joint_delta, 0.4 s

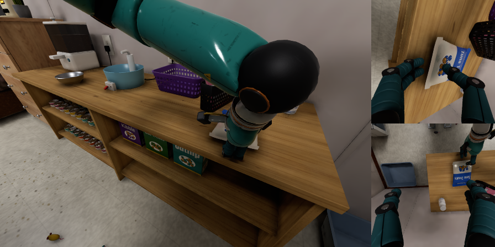R joints 153 57 -114 97 -56 75 147, 515 -108 331, 0 0 -100, 0 100 0, 126, tips 0 -75 146, 12 74 147, -12 74 147. L joints 94 40 -92 117 -148 95 124, 472 87 39, 55 19 -81, 78 24 58, 36, tips 0 27 145, 12 -26 147, -12 -26 147. Torso joints 356. Camera 168 45 275, 71 42 -56, 51 -86 0

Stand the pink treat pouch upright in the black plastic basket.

R499499500498500500499500 L492498503437491449473501t500501500i500500500m500499500
